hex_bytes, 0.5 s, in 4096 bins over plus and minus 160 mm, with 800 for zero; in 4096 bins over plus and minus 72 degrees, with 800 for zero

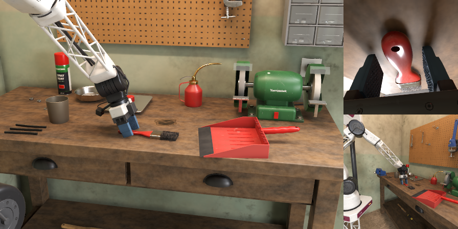R -149 533 1266, 34 93 -9, 24 1 97, 57. Camera 551, 0 35 94, 100 0 0

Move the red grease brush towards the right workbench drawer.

7FE7FE8047FE7FA7FFFEA
